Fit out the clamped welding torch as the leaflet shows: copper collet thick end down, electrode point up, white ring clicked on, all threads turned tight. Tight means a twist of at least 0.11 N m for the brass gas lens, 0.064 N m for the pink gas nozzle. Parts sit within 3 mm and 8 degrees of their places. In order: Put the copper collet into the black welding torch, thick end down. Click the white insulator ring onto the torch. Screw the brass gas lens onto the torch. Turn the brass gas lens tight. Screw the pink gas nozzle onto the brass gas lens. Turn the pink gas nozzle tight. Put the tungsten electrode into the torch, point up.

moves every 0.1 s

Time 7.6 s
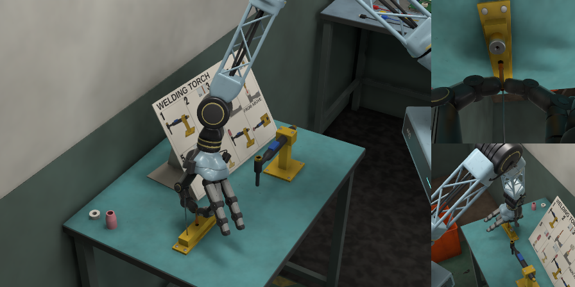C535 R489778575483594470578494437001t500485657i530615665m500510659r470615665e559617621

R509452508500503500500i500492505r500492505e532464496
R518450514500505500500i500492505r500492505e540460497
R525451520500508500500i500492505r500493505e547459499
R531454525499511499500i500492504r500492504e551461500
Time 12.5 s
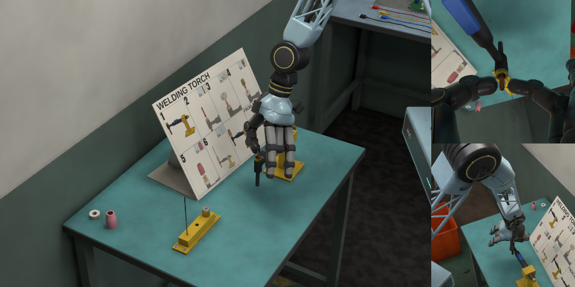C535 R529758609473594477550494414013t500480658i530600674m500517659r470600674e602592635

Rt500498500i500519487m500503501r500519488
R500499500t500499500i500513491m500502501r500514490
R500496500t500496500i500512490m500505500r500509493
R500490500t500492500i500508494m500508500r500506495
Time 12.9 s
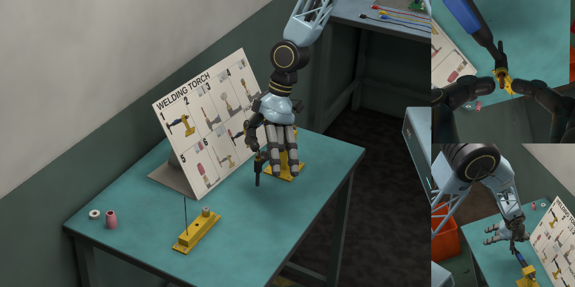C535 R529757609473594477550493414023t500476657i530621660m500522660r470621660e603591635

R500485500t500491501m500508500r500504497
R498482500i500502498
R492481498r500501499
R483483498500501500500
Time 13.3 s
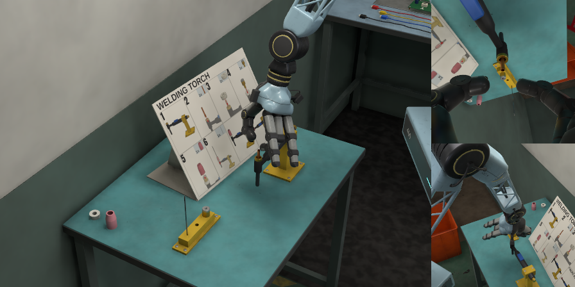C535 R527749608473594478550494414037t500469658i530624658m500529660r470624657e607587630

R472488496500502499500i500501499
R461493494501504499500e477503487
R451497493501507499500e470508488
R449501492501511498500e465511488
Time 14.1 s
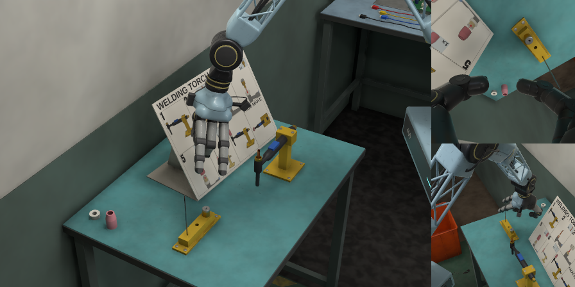C535 R487750603475596489520493402038t500468658i530624657m500529660r470624657e582595619

R450513491502519496500e458524481
R449516491502519496500e457527479
R448519491501517496500e456530476
R447523490501515497500e456535475
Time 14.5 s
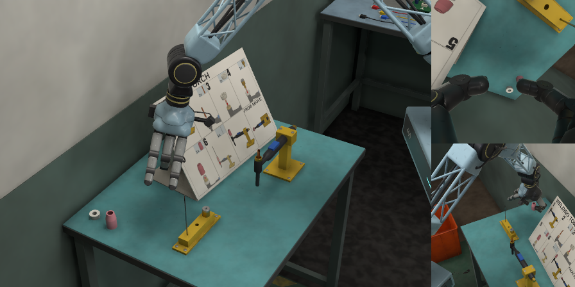C535 R465758599481598496493494400038t500468658i530624657m500529660r470624657e563607611

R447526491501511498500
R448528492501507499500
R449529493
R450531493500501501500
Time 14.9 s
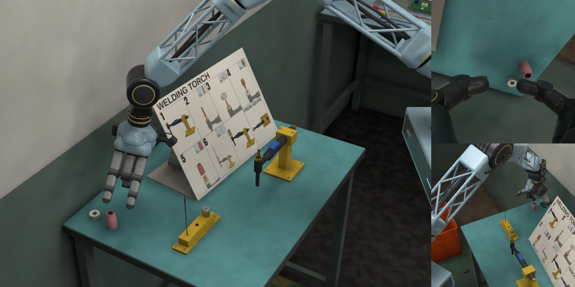C535 R445768596483599498484495401038t500468658i530624657m500529660r470624657e546626605

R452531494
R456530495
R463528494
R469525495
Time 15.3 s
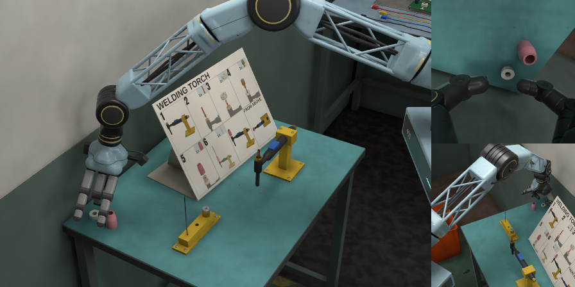C535 R425782593483599498483495402038t500468658i530624657m500529660r470624657e534648602

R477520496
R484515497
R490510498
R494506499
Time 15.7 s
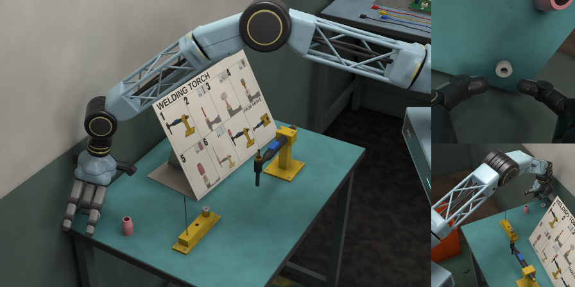C535 R418788592483598498483495402038t500468658i530624657m500529660r470624657e530660599

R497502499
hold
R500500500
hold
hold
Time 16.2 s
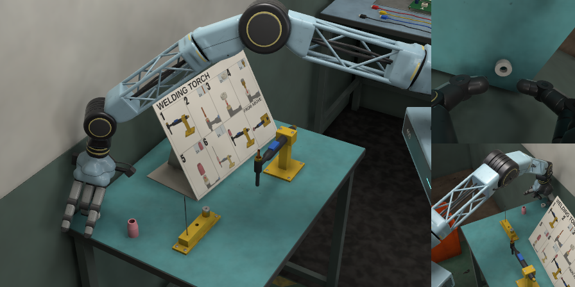C535 R418789592482598498483495402038t500468658i530624657m500529660r470624657e529660599

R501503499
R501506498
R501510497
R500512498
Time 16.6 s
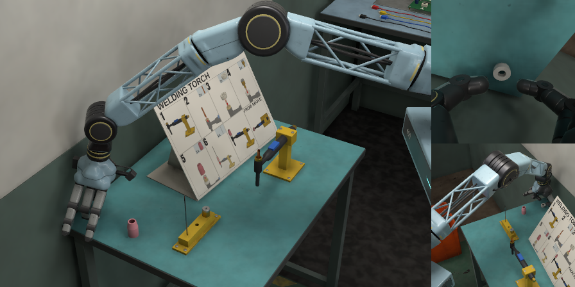C535 R418791591482598498483495402038t500468658i530624657m500529660r470624657e529662599

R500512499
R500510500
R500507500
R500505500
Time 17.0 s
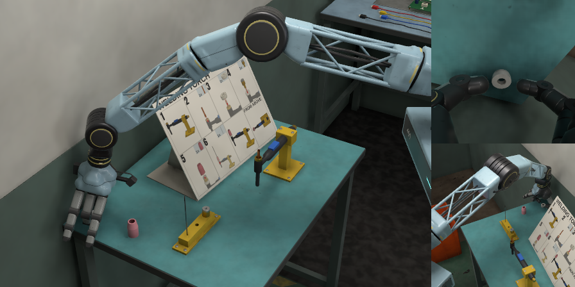C535 R418795591482598498483495402038t500468658i530624657m500529660r470624657e528665598

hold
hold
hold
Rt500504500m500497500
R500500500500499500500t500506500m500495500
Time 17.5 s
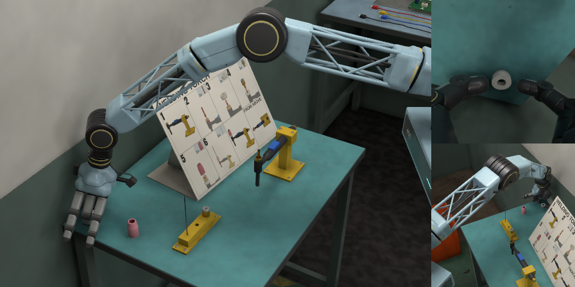C535 R418796591482598498483495402037t500468658i530624657m500529660r470624657e528665598

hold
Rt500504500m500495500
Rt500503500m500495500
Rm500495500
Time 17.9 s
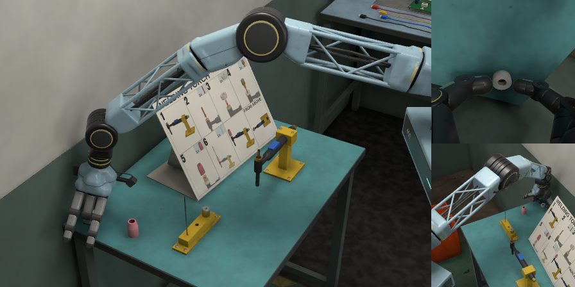C535 R418796591482598498484495401025t500474658i530624657m500523660r470624657e528666598

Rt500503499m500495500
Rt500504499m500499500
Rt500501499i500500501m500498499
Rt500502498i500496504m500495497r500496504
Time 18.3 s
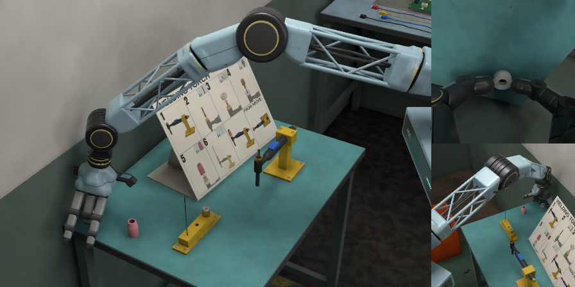C535 R418796591482598498484495401022t500476658i530625657m500521660r470624657e528666598

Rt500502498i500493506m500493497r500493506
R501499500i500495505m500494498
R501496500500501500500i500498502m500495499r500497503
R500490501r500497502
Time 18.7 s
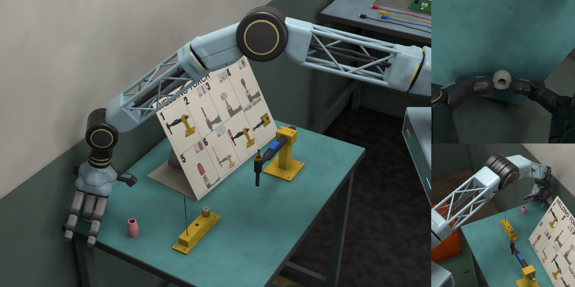C535 R418795591482598498484495401020t500475658i530618663m500519660r470618663e528665598

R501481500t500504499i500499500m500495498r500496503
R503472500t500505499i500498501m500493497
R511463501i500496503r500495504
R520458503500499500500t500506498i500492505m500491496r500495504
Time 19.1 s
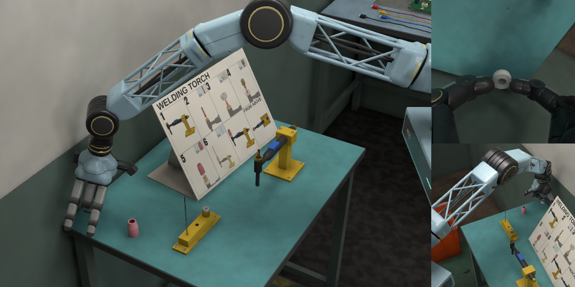C535 R420784591482598498483495402020t500476658i530616664m500519660r470614666e531655599

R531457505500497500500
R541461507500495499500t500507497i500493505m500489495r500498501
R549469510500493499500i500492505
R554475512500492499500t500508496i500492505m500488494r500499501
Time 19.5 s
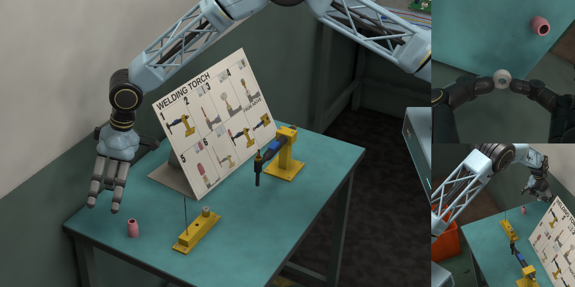C535 R436768594481598497490495401019t500476658i530607670m500519660r470610669e543631604

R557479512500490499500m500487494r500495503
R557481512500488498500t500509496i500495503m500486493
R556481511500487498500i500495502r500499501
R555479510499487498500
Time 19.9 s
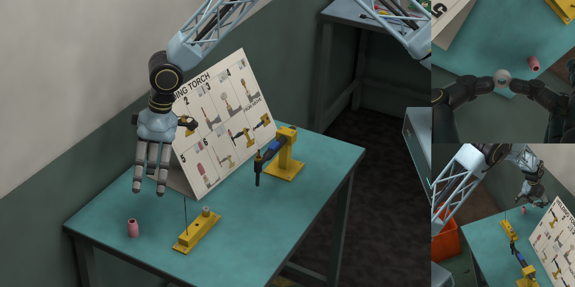C535 R461759599482598495507496400019t500476659i530600674m500519660r470602674e558613612

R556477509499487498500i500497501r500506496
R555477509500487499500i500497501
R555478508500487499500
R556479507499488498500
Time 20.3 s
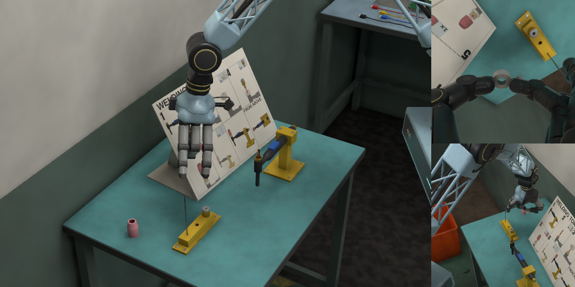C535 R485749602483598492526496403019t500476659i530596676m500519660r470603673e577599619

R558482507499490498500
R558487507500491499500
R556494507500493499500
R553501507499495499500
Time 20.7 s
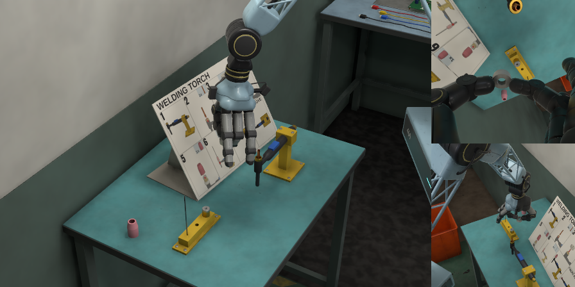C535 R509743605485598490538497408019t500476659i530595676m500519660r470603673e596588622

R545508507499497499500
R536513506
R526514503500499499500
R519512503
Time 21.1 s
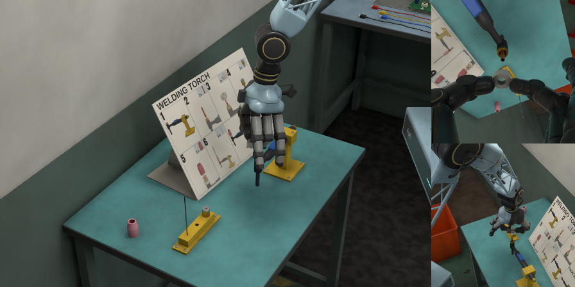C535 R524747607485598489541496409019t500476659i530595676m500519660r470603673e603585623

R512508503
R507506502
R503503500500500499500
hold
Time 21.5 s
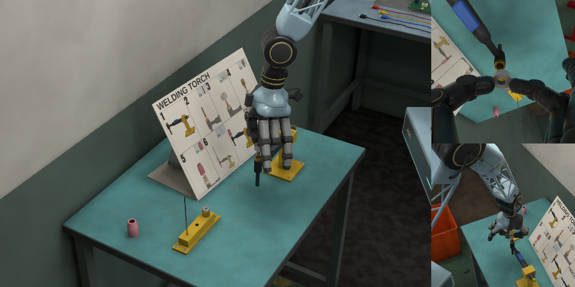C535 R529751608486598489541496409019t500476659i530595676m500519660r470603673e603586624

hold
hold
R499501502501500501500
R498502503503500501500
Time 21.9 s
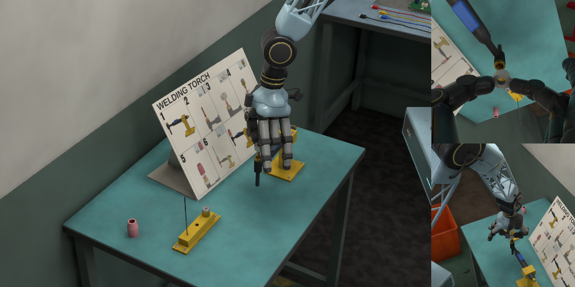C535 R529751608486598489541496409019t500476659i530595676m500519660r470603673e602586624

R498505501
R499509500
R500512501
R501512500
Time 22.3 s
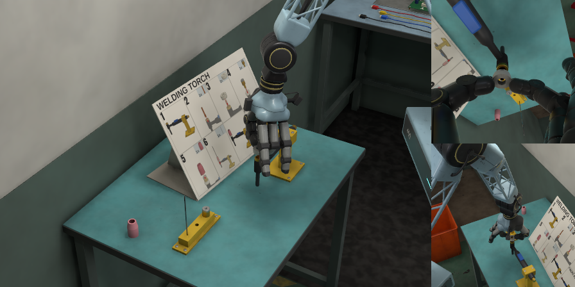C535 R529754609486599491541498409019t500476659i530595676m500519660r470603673e598587622

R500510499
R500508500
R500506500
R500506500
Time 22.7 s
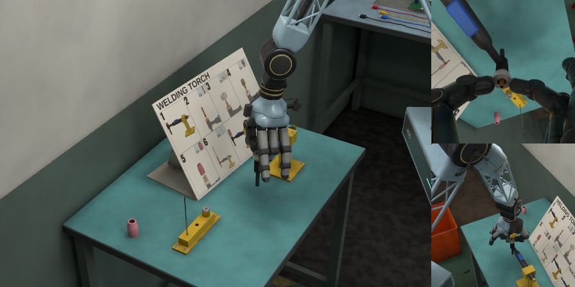C535 R529758609486599491541498409019t500476659i530595676m500519660r470603673e595589623

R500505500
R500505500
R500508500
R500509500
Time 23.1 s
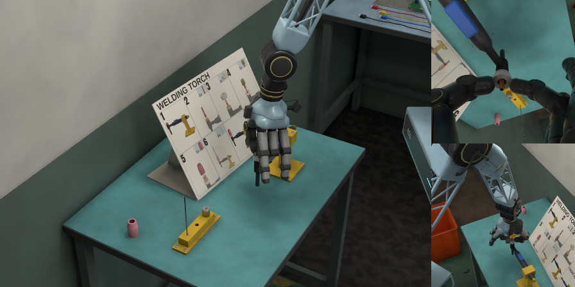C535 R529759609485599492541499409020t500476658i530595676m500519660r470603673e594589623

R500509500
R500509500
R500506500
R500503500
